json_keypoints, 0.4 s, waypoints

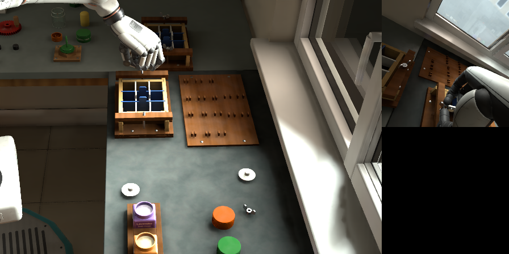R 600 229 73, -2 0 -100, 86 -51 -2, 1, tips 24 50 155, 26 81 156, 9 64 89, -15 60 80, -31 59 73. Base. Camera 273 -1226 1131, 25 72 -65, 96 -28 5
{"arm": {"points": [602.2, 228.9, 193.0, 591.4, 234.8, 73.2, 609.3, 224.1, 72.9], "thumb": [24.2, 50.3, 154.8], "index": [25.7, 81.4, 156.3], "middle": [9.2, 63.6, 89.1], "ring": [-14.5, 60.0, 79.9], "little": [-30.9, 59.4, 72.8]}, "base": [0.0, 0.0, 0.000]}

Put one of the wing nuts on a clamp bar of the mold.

{"arm": {"points": [603.7, 227.6, 190.4, 592.5, 234.3, 70.7, 609.7, 224.0, 70.2], "thumb": [24.6, 54.6, 153.2], "index": [25.9, 77.9, 154.8], "middle": [9.3, 63.6, 89.1], "ring": [-14.8, 60.5, 79.5], "little": [-30.3, 59.3, 72.8]}, "base": [0.2, 0.0, 0.000]}
